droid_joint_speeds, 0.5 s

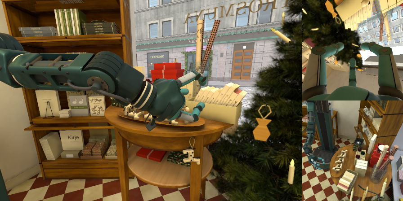R joints -16 39 48 34 -39 -79, 698 327 460, 45 90 -1, -45 23 87, 53, tips 0 -35 153, 30 17 152, -30 17 153. Torso joints 645. Camera 760 -69 530, -43 87 -22, 90 44 -3

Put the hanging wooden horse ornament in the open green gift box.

[0.00, 0.00, 0.00, 0.00, 0.00, 0.00, 0.65, 0.000, 0.000, 0.000, 0.000, 0.000, 0.000, 0.000, 0.000, 0.000, -0.083]
